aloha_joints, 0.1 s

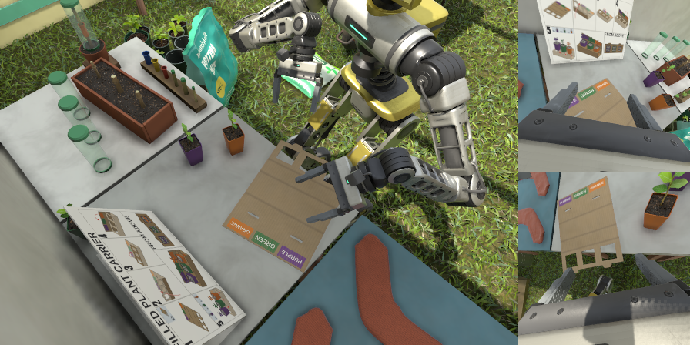R joints 58 20 -60 141 -129 103 69, 307 13 168, 38 43 -82, 52 -83 -20, 110. L joints 1 49 16 131 -120 68 13, 457 297 193, 79 -32 -52, -29 -95 14, 90. Torso joints 351. Base. Camera 724 541 882, -25 -45 -86, -87 49 0
[0.016, 0.863, 0.284, 2.279, -2.088, 1.186, 0.228, 0.82, 1.005, 0.352, -1.047, 2.469, -2.249, 1.806, 1.208, 1.00, 0.351, 0.000, 0.000, 0.000]

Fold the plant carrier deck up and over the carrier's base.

[0.133, 0.876, 0.125, 2.281, -2.278, 1.288, 0.436, 0.82, 1.127, 0.196, -1.245, 2.362, -2.229, 1.869, 1.418, 1.00, 0.352, 0.000, 0.000, 0.000]
